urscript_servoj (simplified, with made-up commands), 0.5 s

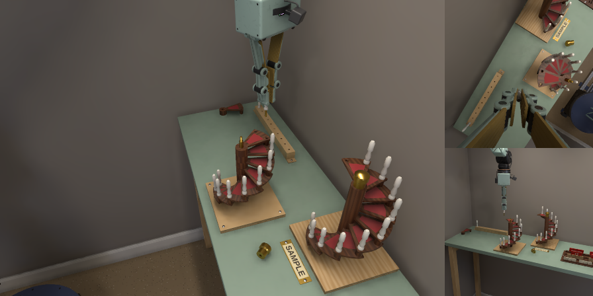R joints -1 49 77 1 54 67, 964 16 267, 2 1 -100, -92 -39 -2, 8. Torso joints 270. Base. Camera 696 -617 652, 17 76 -63, 96 -27 -7
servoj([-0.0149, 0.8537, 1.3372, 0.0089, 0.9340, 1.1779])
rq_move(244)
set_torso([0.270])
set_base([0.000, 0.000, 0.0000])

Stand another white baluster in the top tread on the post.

servoj([0.0639, 0.8183, 1.3985, -0.0077, 0.9235, 0.9923])
rq_move(255)
